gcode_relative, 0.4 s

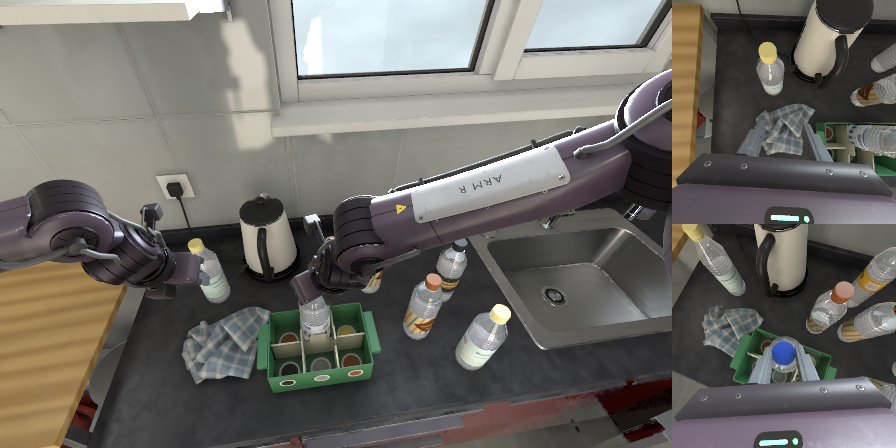R 491 47 1021, 42 28 -86, 55 -84 0, 31. L 488 291 1041, 43 2 -90, 6 -100 1, 51. Base. Head 0 44. Camera 139 3 1530, 72 0 -69, 0 -100 0

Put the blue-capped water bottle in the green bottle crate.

T1 G91 G1 X-0.3 Y0.1 Z-18.4 A0.0 B0.0 C0.0 S0.4
